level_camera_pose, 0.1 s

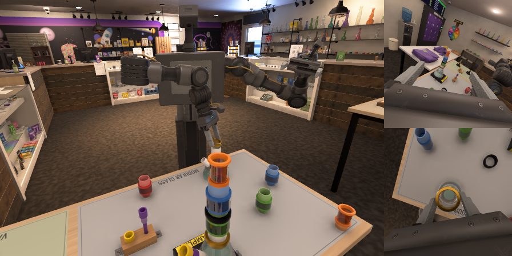R 87 384 783, 29 94 -18, -51 -1 -86, 57. L 397 95 769, -57 7 -82, -81 -18 55, 110. Base. Camera 561, -1 38 93, 100 3 0
R522596446529594482449499414057 L599524442443507418419482555110 B500500500

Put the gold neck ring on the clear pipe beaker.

R523600445530594482449500414047
